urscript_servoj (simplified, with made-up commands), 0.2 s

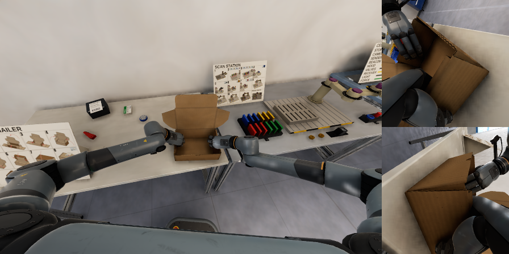R joints 39 62 -81 99 -4 0 7, 553 -113 37, 68 9 -73, -11 99 2, 17, tips 17 33 123, 25 67 124, 6 66 124, -14 63 121. L joints 29 53 -59 110 47 -45 -33, 528 122 30, 37 18 -91, -10 98 15, 4, tips 16 -42 122, 25 -63 123, 6 -61 121, -14 -61 120. Torso joints 714. Base. Head 4 50. Camera 125 5 665, 65 4 -76, 6 -100 0
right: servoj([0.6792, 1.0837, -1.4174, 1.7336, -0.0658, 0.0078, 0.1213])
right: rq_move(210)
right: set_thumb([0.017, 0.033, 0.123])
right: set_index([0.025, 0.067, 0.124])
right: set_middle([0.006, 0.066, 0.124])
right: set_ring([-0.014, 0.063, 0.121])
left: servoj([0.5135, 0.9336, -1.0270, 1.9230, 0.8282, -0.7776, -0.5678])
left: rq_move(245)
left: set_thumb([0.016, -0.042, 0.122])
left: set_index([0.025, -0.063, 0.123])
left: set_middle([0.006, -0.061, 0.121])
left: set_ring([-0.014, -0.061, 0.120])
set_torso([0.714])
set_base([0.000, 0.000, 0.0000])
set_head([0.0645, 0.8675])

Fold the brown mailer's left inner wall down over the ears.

right: servoj([0.6598, 1.0740, -1.3962, 1.7259, -0.0710, 0.0136, 0.1124])
right: rq_move(255)
right: set_thumb([0.018, 0.049, 0.118])
right: set_index([0.024, 0.059, 0.122])
right: set_middle([0.006, 0.062, 0.123])
left: servoj([0.5154, 0.9211, -1.0361, 1.9063, 0.8332, -0.7782, -0.5700])
left: rq_move(255)
left: set_thumb([0.023, -0.069, 0.109])
left: set_index([0.025, -0.057, 0.122])
left: set_middle([0.006, -0.054, 0.119])
left: set_ring([-0.014, -0.060, 0.119])
set_base([0.000, 0.000, 0.0007])
